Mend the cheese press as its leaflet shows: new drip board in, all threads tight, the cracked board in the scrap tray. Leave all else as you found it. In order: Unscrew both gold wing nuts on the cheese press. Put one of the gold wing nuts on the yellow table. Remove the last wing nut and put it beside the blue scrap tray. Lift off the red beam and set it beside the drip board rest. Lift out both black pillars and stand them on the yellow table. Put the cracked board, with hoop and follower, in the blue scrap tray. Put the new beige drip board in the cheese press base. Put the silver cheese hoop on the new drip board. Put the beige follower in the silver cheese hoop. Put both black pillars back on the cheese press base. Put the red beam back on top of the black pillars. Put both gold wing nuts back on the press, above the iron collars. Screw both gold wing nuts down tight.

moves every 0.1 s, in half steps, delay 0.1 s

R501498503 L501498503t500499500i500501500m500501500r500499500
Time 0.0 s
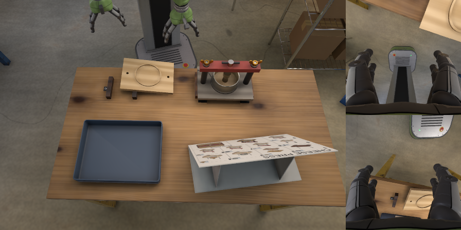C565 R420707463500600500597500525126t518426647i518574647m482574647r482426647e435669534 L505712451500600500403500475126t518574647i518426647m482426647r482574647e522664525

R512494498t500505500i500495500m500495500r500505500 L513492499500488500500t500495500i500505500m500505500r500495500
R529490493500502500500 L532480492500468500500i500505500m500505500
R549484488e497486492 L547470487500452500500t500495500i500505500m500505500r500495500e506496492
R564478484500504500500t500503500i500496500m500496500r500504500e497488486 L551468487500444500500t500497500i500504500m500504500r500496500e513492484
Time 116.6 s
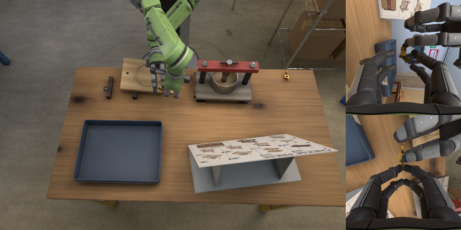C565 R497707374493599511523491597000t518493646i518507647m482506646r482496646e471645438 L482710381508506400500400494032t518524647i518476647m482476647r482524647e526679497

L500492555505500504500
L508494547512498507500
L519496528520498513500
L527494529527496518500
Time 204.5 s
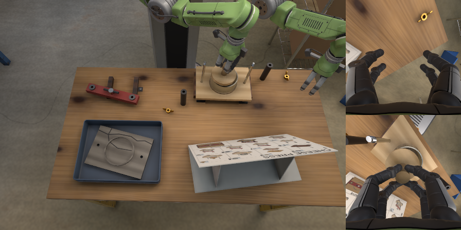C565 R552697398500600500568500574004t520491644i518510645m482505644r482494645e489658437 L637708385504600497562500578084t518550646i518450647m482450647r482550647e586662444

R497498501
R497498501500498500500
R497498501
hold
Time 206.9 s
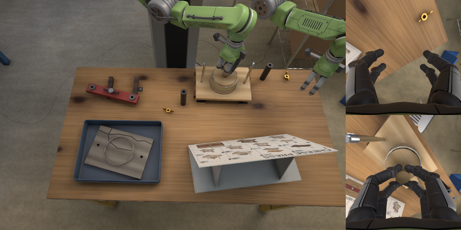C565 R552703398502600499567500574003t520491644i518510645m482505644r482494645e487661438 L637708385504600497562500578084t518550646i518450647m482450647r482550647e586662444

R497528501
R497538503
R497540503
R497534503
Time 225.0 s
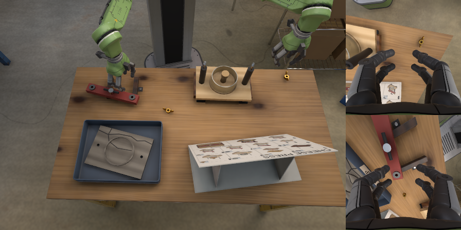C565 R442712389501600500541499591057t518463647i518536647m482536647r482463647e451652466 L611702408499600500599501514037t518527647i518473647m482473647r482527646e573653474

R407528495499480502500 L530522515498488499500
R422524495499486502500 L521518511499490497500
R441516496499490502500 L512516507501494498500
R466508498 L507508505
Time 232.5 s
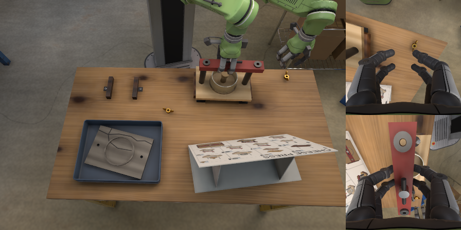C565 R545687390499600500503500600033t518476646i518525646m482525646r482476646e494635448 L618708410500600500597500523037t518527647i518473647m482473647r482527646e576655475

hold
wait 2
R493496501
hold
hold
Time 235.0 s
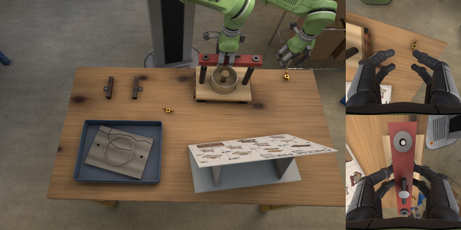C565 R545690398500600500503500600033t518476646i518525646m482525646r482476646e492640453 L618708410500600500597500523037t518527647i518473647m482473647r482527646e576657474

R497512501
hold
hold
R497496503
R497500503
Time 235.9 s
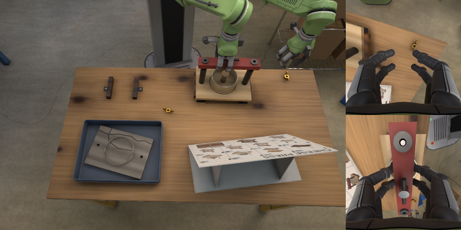C565 R545697398500600500503500600033t518476646i518525646m482525646r482476646e492644454 L618708410500600500597500523037t518527647i518473647m482473647r482527646e576657474

R497514501
hold
R497498503
hold
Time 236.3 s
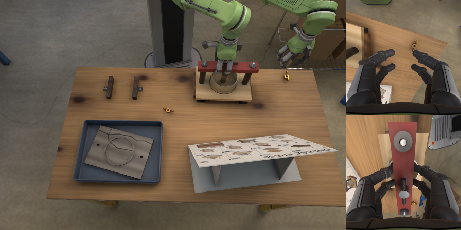C565 R545700398500600500503500600033t518476646i518525646m482525646r482476646e491645454 L618708410500600500597500523037t518527647i518473647m482473647r482527646e576657474

hold
Rt500526489i500460481m500460480r500538482 L499502502t500497500i500503500m500503500r500498500
Rt500509497i500485496m500485496r500514496 L501504503t500495500i500505500m500505500r500492500
Rt500499500i500500501m500500501r500500501 L503506503500502500500m500505500r500490500
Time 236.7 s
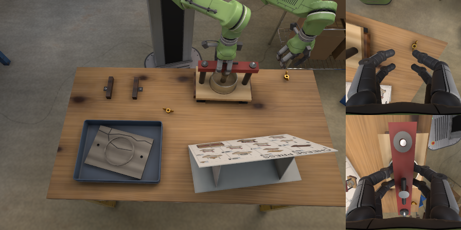C565 R545700398500600500503500600033t518476646i518525646m482525646r482475646e491645454 L618709410500600500597500523033t518524647i518475647m482475647r482525646e577657474

R497494503t500499500i500501500m500501500r500499500 L503508503500504500500t500495500i500505500m500505500r500496500
R497480501t500499500i500502500m500502500r500499500 L506510502498504499500t500495500i500505500m500505500r500496500
R497464501t500499499i500502499m500502499r500499499 L506512502498504499500t500498500i500502500m500502500r500500501
R497450501t500495500i500505499m500505499r500495499 L505512504500506500500t500492497i500512496m500512496r500487496
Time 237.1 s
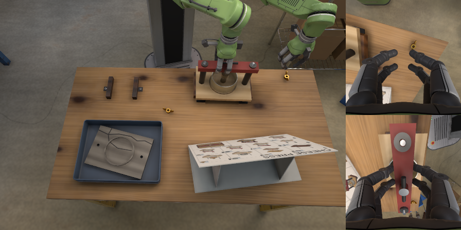C565 R545696398500600500503500600039t518473646i518528647m482528647r482473647e491644454 L620711410500600500598500520022t518519647i518481647m482481647r482519647e577658475

R495446502t500490501i500509500m500510500r500490500 L505514504500506500500t500498500i500502500m500502500r500498500
R482450492500502500500m500508500 L507516505500506500500t500493498i500510497m500510497r500490497
R464462482 L507516503500506500500t500502502i500497502m500497502r500504502
R440482468502506501500 L509516504498508499500
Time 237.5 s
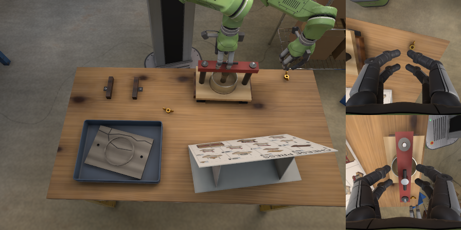C565 R541686396501600500504500600056t518464647i518536647m482536647r482464646e490639453 L622715411499600501599501515009t518513645i518488645m482488645r482511645e578658474

R421500455502508501500 L507518503498510499500i500495502
R412514451500508500500 L507520505500510500500
R412520451499510502500 L507518503501508498500
R411522453499510502500 L509516504499508497500r500501500
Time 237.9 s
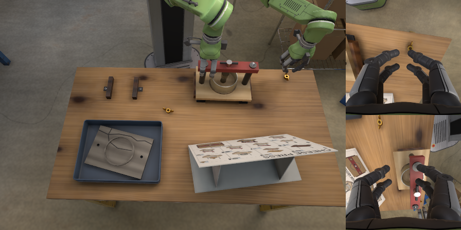C565 R524688386500600500510500599057t518464647i518537647m482537647r482463646e482641450 L624720411499600500600500508017t518517647i518484647m482484647r482516647e580659474

R411522453500510500500 L511518505498508499500
R415526455500510500500 L508516506500508500500
R416532453499512502500 L507516505500508500500
R422546458497512501500e472512479 L507514503498506499500
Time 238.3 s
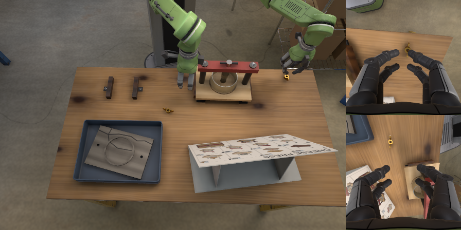C565 R505694376500600501518499598057t518464647i518537647m482537647r482463646e474643446 L627724412500600500600500502017t518517647i518483647m482484647r482517647e581659474

R432560462497510501500 L507514503498506499500
R445576472498510499500 L505512504
R458586477498510499500 L505510504500504500500
R471594485497510501500 L503510503
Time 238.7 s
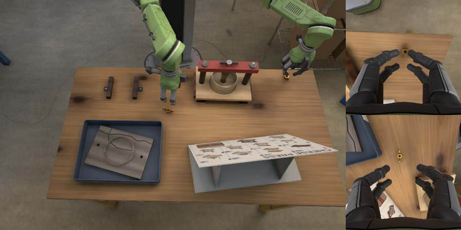C565 R493710369500600501526499597057t518464647i518537647m482537647r482463646e470649443 L628727412499600500600501498017t518517647i518483647m482484647r482517647e582660474

R482592492497508501500 L504508502500502500500
R492578499498506499500 L504506502
R497560501498504499500 L503504503501502498500
R499532502
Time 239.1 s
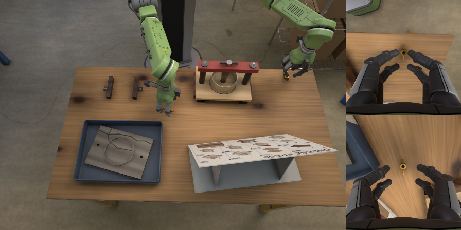C565 R491726368500600501530499595057t518464647i518537647m482537647r482463646e469653441 L629729412499600500600501497017t518517647i518483647m482484647r482517647e582659473

hold
hold
hold
hold
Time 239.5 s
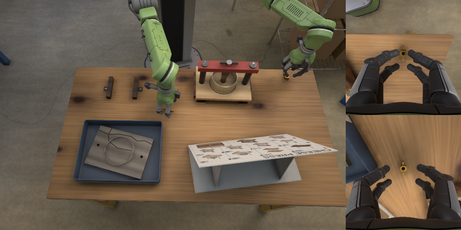C565 R491729368500600500530500595057t518464647i518537647m482537647r482463646e469655442 L629729412500600500600500497017t518517647i518483647m482484647r482517647e582659473

hold
hold
L497498501
R499500502
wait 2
L497498503
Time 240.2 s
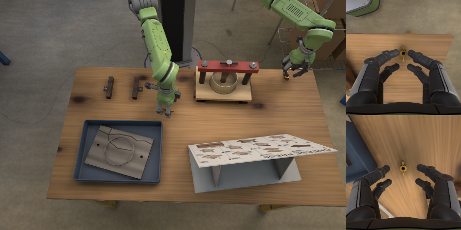C565 R491729368500600500530500595057t518464647i518537647m482537647r482463646e469655441 L629729412500600500600500497017t518517647i518483647m482484647r482517647e582659473

hold
R498502504t500506500i500494500m500494500r500506500 L497502501
R497508503t500511500i500489500m500489500r500511500 L497508501497502501500
R497514501500498500500t500512500i500488500m500488500r500512500 L497514503
R497518501i500488500m500489500r500511500 L498520504
R499526502t500510497i500486496m500487496r500513496 L499526502
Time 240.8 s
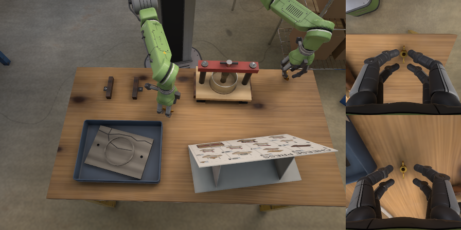C565 R491731368500600500530500596036t518474647i518527647m482527647r482473647e469655441 L629732412499600499600501496017t518517647i518483647m482484647r482517647e582660474

R497532501t500502500i500498500m500499500r500501500 L499532502
R497526501t500505499i500494499m500494499r500506499 L497526503
R497514503t500513495i500481493m500481493r500519493 L497510503
R498502504t500502500i500496500m500497500r500503500 L497500501
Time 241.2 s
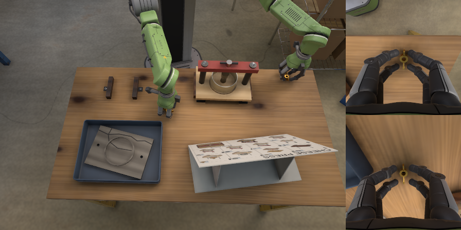C565 R491737368500600500529500596022t518481646i518519646m482519645r482481645e469656440 L629738412499600500600501496017t518517647i518483647m482484647r482517647e583661473

Rt500496502i500506502m500506502r500494502
Rm500513505r500487505
Rm500507502r500493502
Rt500502501i500498501m500499501r500501501 Lt500496500i500503500m500503500r500497500
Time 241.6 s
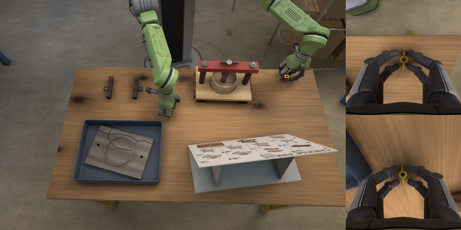C565 R491737368500600500530500596023t518480647i518519646m482520646r482480646e469656440 L629738412500600499600500496017t518517647i518483647m482484647r482517647e583661473

Rt500505500m500495500r500505500 Lt500494500i500505500m500505500r500495500
Rt500506500i500495500 Lt500494500i500505500m500505500r500495500
Rt500506500i500494500m500495500r500505500 Lt500494500i500505500m500506500r500495500
Rt500505500i500494500m500495500r500505500 L498498504t500494500i500505500m500506500r500495500
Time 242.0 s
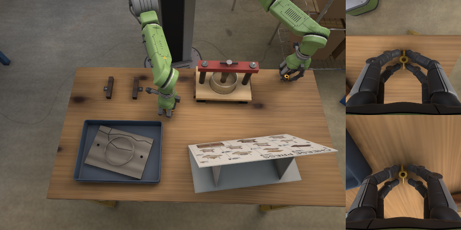C565 R491737368500600500530500596015t518485647i518516647m482516647r482483647e469656440 L629738412499600499600500496007t518511647i518488647m482488647r482513647e583661473

Rt500506500i500495500m500495500r500505500 Lt500494500i500505500m500506500r500495500
Rt500506500i500494500m500495500r500505500 Lt500498500i500503500m500506500r500494500
Rt500506500i500494500m500495500r500505500 Lt500497499i500503499m500503499r500498499
Rt500505500i500494500m500495500r500505500 Lt500492496i500510495m500510495r500491495
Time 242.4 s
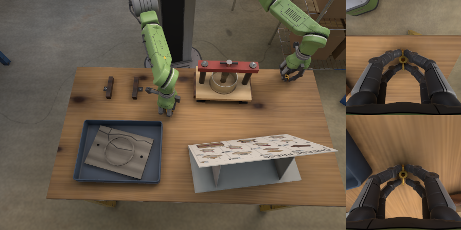C565 R491737368500600500530500596002t518492647i518510647m482511647r482489647e469656440 L629738412500600499600500496001t518507648i518490648m482492648r482509648e583661473

Rt500501499i500499499m500495500r500505500 Lt500487493i500518491m500517491r500484491
Rt500503498i500495498m500498499r500502499 Lt500485492i500521489m500520489r500479489
Rt500509496i500488495m500491496r500509496 Lr500480490
Rt500514494i500481491m500484492r500516492
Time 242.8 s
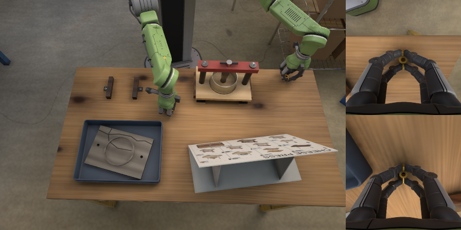C565 R491737368500600500530500596001t518492647i518509647m482509647r482491647e469656440 L629738412499600499600501496000t518506647i518491646m482493646r482508646e583661473

Rt500516492i500478488m500480489r500520489
R499496502i500478488m500481490r500519490 L497496501
R499488502 L497488501
R499476502i500478489 L497474501
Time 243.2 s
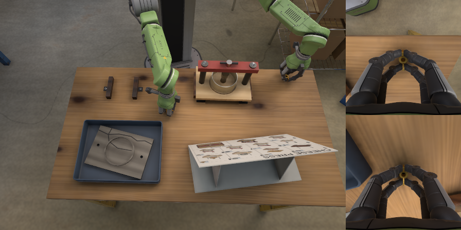C565 R491737368500600500530500596000t518494647i518508647m482507646r482493646e469656440 L629738412499600499600501496000t518506647i518491646m482493646r482508646e583661473

R500458504 L493454501
R507442509 L484436497
R519428517 L467424490
R530422522 L451420483
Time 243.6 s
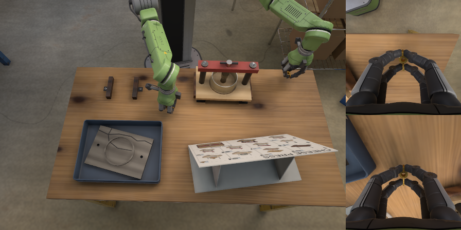C565 R492727369500600500530500596000t518494647i518508647m482507646r482493646e470655443 L627727411500600499600500496000t518506647i518491646m482493646r482508646e580660475

R540424528 L440422478
R547428531 L431428473
R550434535 L426436470
R556436537 L421440470
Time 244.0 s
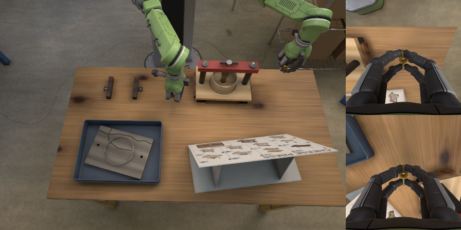C565 R502711374500600499530501596000t518494647i518508647m482507646r482493646e473651447 L614711406500600499600500496000t518506647i518491646m482493646r482508646e574658473

R558438538 L421440470
R558438538 L421440470
R557438540e517486501 L421440470e475466478
R557438540 L421440470
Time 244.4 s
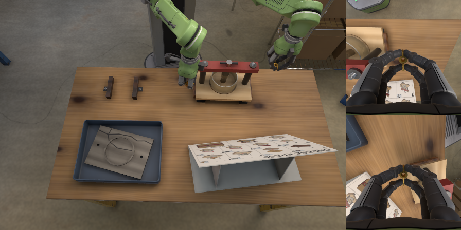C565 R514698382500600499530501596000t518494647i518508647m482507646r482493646e478648450 L597698400500600499600500496000t518506647i518491646m482493646r482508646e568653470

R558440538 L423442471
R554444536 L425444472499498502500
R544452530 L438452478
R532464522 L453462484
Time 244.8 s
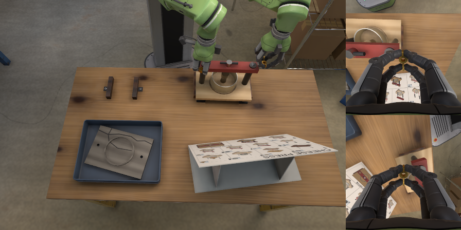C565 R527686389500600500530501596000t518494647i518508647m482507646r482493646e484642451 L581687394500600499600500497000t518506647i518491646m482493646r482508646e562646466

R516480513 L473478491
L490492498
hold
hold
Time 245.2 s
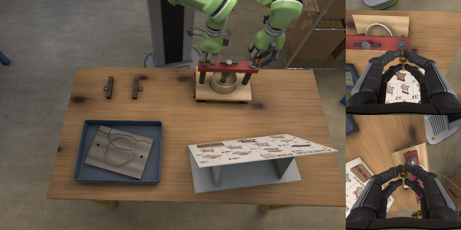C565 R530683391500600500530500596000t518494647i518508647m482507646r482493646e485640451 L576683392499600499600501497000t518506647i518491646m482493646r482508646e561645465

hold
R493510521 L497510516
R488522538 L494520530
R487524540 L494522530502502501500
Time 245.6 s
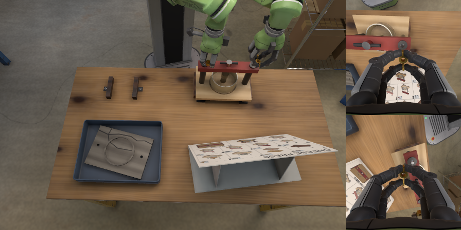C565 R529685394500600500530500596000t518494647i518508647m482507646r482493646e483643455 L576685394499600499600501497000t518506647i518491646m482493646r482508646e561647468

R489518530 L495518522
R496510515 L498512510
R498506504502500501500
L498502499
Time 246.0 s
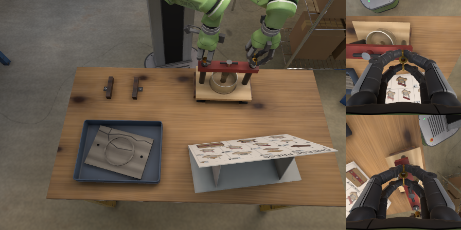C565 R528688399500600500530500596000t518494647i518508647m482507646r482493646e482646457 L576688397499600499600501496000t518506647i518491646m482493646r482508646e560649469

hold
hold
hold
hold
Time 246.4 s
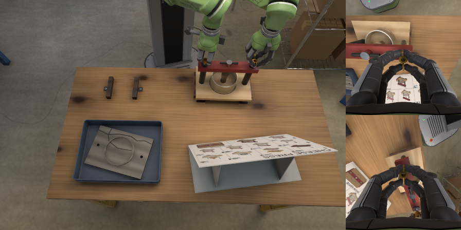C565 R528688399500600501530500596000t518494647i518508647m482507646r482493646e482646457 L576689397499600500600501496000t518506647i518491646m482493646r482508646e560649469

R498498504 Lr500482491
L499498502
R498498504
hold
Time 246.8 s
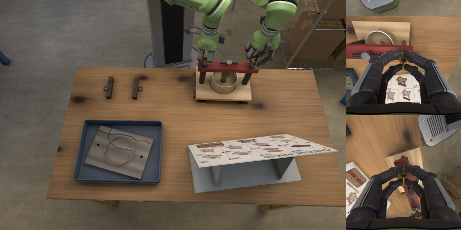C565 R528688399500600500530500596000t518494647i518508647m482507646r482493646e482646457 L576688397499600500600501496000t518506647i518491646m482493646r482508646e560649469

hold
hold
R497502501 L497500503499498497500
R498506499 L497504503
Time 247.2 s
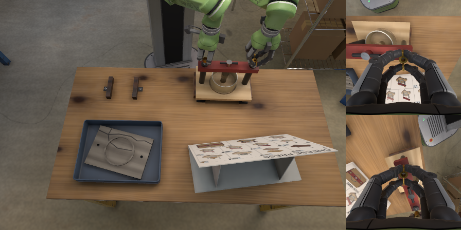C565 R528688399500600500530500596000t518494647i518508647m482507646r482493646e482646457 L576689397499600499600501497000t518506647i518491646m482493646r482508646e560649470

R498510499 L497510501
R499512502 L499510502
L499506502
R497502503498500499500
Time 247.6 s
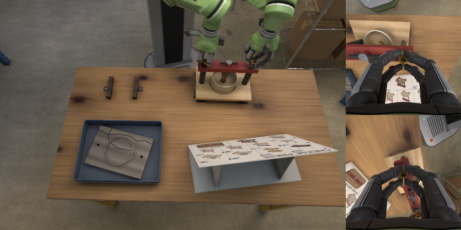C565 R528690399500600501530500595000t518494647i518508647m482507646r482493646e482647457 L576691397500600499600500497000t518506647i518491646m482494646r482508646e560651470

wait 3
R497500501t500507497i500489495m500490495r500509496 Lt500493497i500511496m500510495r500490496
R497498501t500499500i500499500m500499500r500501500 Lt500499500i500501500m500501500r500499500
Ri500501500m500501500r500499500 Lt500501500i500499500m500499500r500501500
Rt500499500i500501500m500501500r500499500 L497498503t500502500i500499500m500499500r500501500
Rt500498499i500502499m500502499r500498499 L497498503t500502499i500498499m500498499r500502499
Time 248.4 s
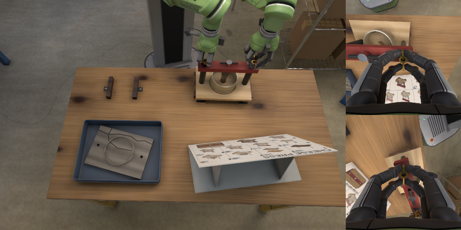C565 R528690399500600500530500595002t518492647i518510648m482509647r482491647e482647458 L576691397500600499600500497002t518508647i518489647m482492647r482510647e560651470

R497494503t500497500i500502500m500502500r500497500 L499494502t500502499i500497499m500497499r500502499
R497480503t500491500i500508499m500509500r500492500 L499478502t500509500i500492500m500492500r500509500
R499466502498504499500i500506499m500507500e502492496 L497464501497500501500i500494500r500508500e501472498
R500468504492518494500i500505500m500505500r500495500e498498506 L499466502490506502500r500504500e500482500
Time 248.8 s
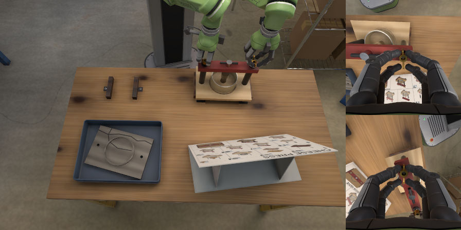C565 R528687399500600499531501595015t518485647i518516646m482516647r482485646e482646458 L576687397499600499600501497015t518515647i518484646m482486647r482516646e560648470

R501478507486532492500i500501500 L504476502484514506500i500499500e506504516
R501486507482538490500 L506486502480516507500r500499500
R504488506481540488500 L509488499478516506500m500499500
R504492506482542486500 L510490498478516506500
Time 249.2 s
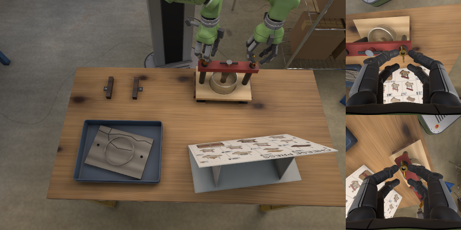C565 R529683399506599486555509583018t518483647i518517647m482517646r482483646e480651462 L577683396494599485599504486019t518517647i518483646m482483647r482517646e561651474

R505496509482540486500 L508494497481518505500
R505496509483540484500 L508496497479518504500
R506496507484540482500 L508498497479516504500
R507498509485538480500 L510498498477514503500
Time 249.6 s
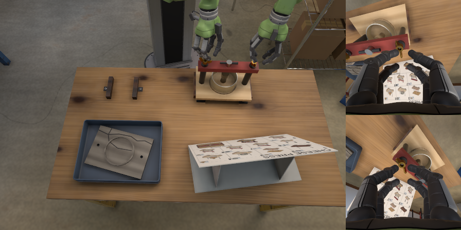C565 R530682400510595471578510561018t518483647i518517647m482517646r482483646e477659468 L579682395488595472596504472019t518517647i518483646m482483647r482517646e563656479

R507498509485538478500 L511496496477516503500
R509498510486538477500 L511498496477516503500
R509498510486534477500 L511498496480514502500
R506500507491520485500 L508498497487508501500
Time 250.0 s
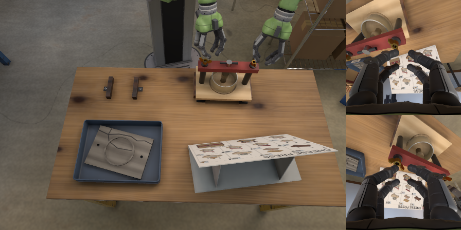C565 R533682402516589457593501537018t518483647i518517647m482517646r482483646e475666474 L581682393482589459592501461019t518517647i518483646m482483647r482517646e565660483

hold
R497498501500502500500 L497500501
R497498501
hold
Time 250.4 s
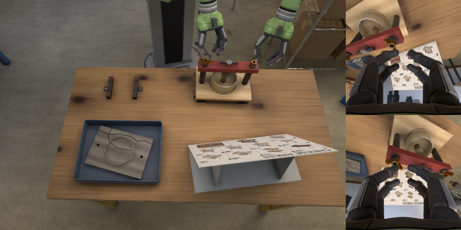C565 R533682402516588455594500533018t518483647i518517647m482517646r482483646e474667474 L582682393481588457592500460019t518517647i518483646m482483647r482517646e565660483

hold
hold
R497502501t500506500i500495500m500495500r500505500 L497500501t500494500i500504501m500505500r500496501
R497504501 L497504501i500504501
R497504501t500506500i500495500m500495500 L497504501t500494500i500505500m500506500r500495500
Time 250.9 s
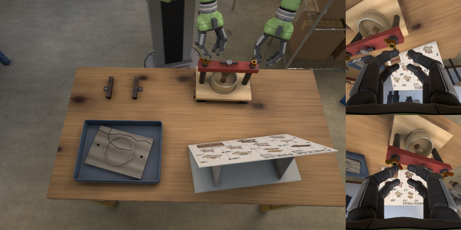C565 R533682402516588456594500534011t518487647i518514647m482514647r482486647e474667474 L582682393481588457592500460012t518513647i518485647m482486647r482515647e565661483

R497506501t500506500i500495500m500495500r500505500 L499506502t500494500i500507500m500506500r500494500
R497518501t500505500i500495500m500495500r500505500 L498516504t500494500i500507500m500506500r500494500
R499526502t500506500i500495500m500495500r500505500 L497526501t500494500i500506500m500506500r500494500
R509518493i500495500m500495500r500505500 L492518488t500498499i500504499m500503499
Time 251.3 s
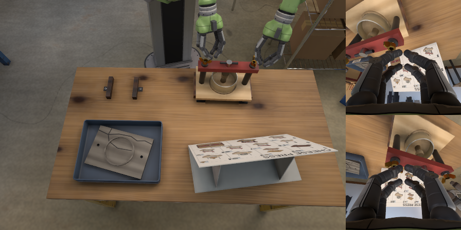C565 R533686401516588456594500534000t518493647i518509647m482509647r482491647e473668475 L582686393481588457592500460000t518506647i518492647m482492647r482508647e564662484

R519504482t500502499i500498499m500498499r500502499 L484504478t500495498i500508497m500507497r500493497
R516498472t500506497i500491496m500492497r500508497 L475498478t500491496i500514494m500512494r500487494
R505500469t500505498i500493497m500494498r500506498 L467500486i500512494m500511495r500489494
R486500468 L455500498t500495498i500505498m500505498r500495498
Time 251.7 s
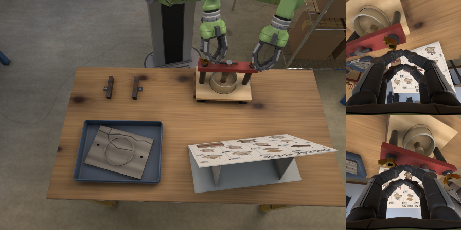C565 R536687396516588456594500534000t518496646i518507647m482506646r482494646e477667471 L577687389481588457592500460000t518506647i518495646m482494646r482506646e563662482

R469498465m500495498r500505498 L446500509
R455498472 L446502525500500500500t500496498i500503498
R445500481 L457504534r500495498
R446502499t500502499 L478500541i500504498
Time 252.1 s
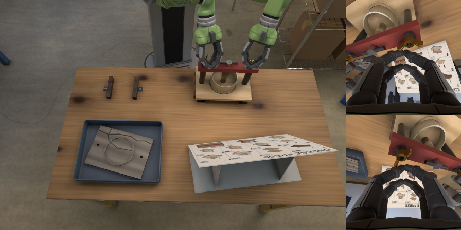C565 R528687390516588456594500534000t518496647i518508647m482506647r482494647e474668470 L568687393482588457592500460000t518506647i518493647m482494646r482506647e559664487

R455500518i500494498 L499498543m500504498r500496498
R472498534 L520500539t501492496i500510495m500510495r500490495
R486498542500500500500t501507496i500488494m500490495r500510495 L536500528t501488494i500516492m500516492r500484492
R507500544t501511494i500481491m500484492r500516492 L546500513i500517492m500516492r500484492
